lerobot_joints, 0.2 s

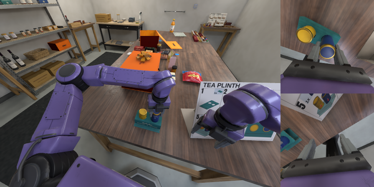R joints 120 57 85 131 77 116 54, 348 -163 142, 0 0 -100, -34 -94 0, 75. L joints 110 31 84 111 74 107 65, 413 47 99, 0 0 -100, 34 -94 0, 43. Torso joints 704. Base. Camera 126 28 523, 66 25 -71, 35 -94 0
{"right_j1.pos": 120.5, "right_j2.pos": 57.4, "right_j3.pos": 84.6, "right_j4.pos": 130.6, "right_j5.pos": 76.8, "right_j6.pos": 116.4, "right_j7.pos": 54.3, "right_grip.pos": 80, "left_j1.pos": 110.4, "left_j2.pos": 30.9, "left_j3.pos": 83.9, "left_j4.pos": 110.6, "left_j5.pos": 74.0, "left_j6.pos": 106.7, "left_j7.pos": 64.8, "left_grip.pos": 46, "t1.pos": 704.4, "forward.pos": 0.0, "left.pos": 0.0, "turn_left.pos": 0.0}

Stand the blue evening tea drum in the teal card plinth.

{"right_j1.pos": 120.5, "right_j2.pos": 57.4, "right_j3.pos": 84.6, "right_j4.pos": 130.6, "right_j5.pos": 76.8, "right_j6.pos": 116.3, "right_j7.pos": 54.2, "right_grip.pos": 80, "left_j1.pos": 108.7, "left_j2.pos": 31.0, "left_j3.pos": 83.1, "left_j4.pos": 111.3, "left_j5.pos": 72.9, "left_j6.pos": 104.9, "left_j7.pos": 66.1, "left_grip.pos": 35, "t1.pos": 704.4, "forward.pos": 0.0, "left.pos": 0.0, "turn_left.pos": 0.0}
